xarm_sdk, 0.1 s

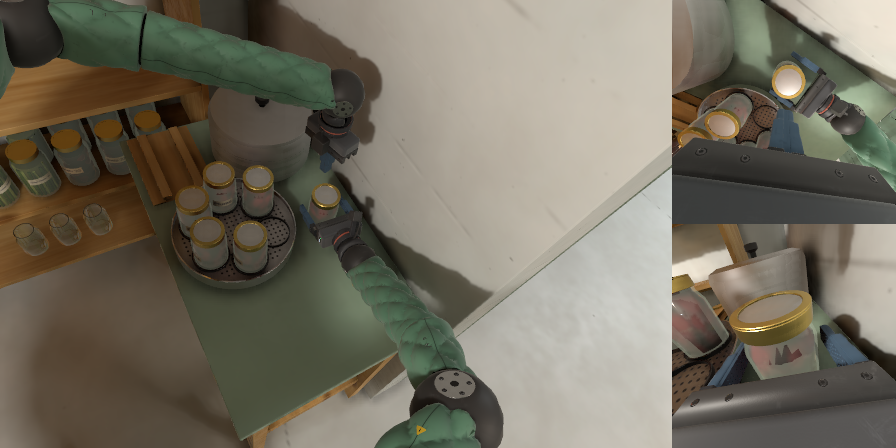R 961 121 881, 43 89 -17, 90 -44 0, 96. L 935 120 1062, 0 0 -100, -12 -99 0, 0. Base. Camera 374 -191 1811, 51 22 -83, 60 -78 16
right.set_servo_cartesian([961.2, 121.3, 881.2, 179.9, -80.4, 64.1])
right.set_gripper_position(741)
left.set_servo_cartesian([935.3, 119.6, 1061.9, -179.8, 0.1, -6.8])
left.set_gripper_position(0)
base.move(0.0, 0.0, 0.0)

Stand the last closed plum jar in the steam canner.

right.set_servo_cartesian([960.7, 121.9, 882.4, 179.8, -80.4, 64.1])
left.set_servo_cartesian([935.4, 119.6, 1061.4, -179.9, 0.1, -4.5])
